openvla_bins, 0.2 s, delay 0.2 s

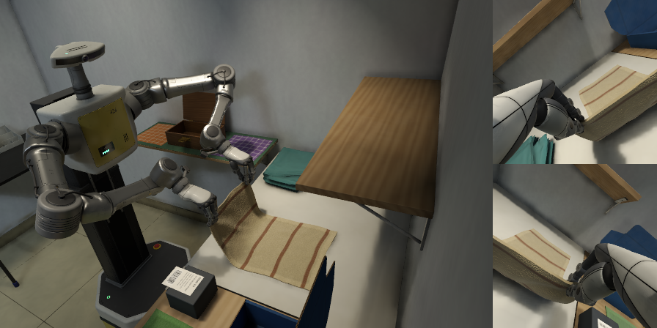R -116 191 1111, 29 87 41, 84 -2 -54, 0, tips 17 42 134, 26 53 135, 3 51 135, -11 50 131. L 0 67 1295, 28 87 41, -84 2 54, 0, tips 17 -41 135, 25 -56 136, 7 -56 136, -11 -51 131. Base. Camera 904, -10 -85 -52

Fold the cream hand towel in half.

128 128 128 128 128 128 0 128 128 128 128 128 128 128 128 128 128 128 128 128 128 128 128 128 128 0 128 128 128 128 128 128 128 128 128 128 128 128 128 128 128
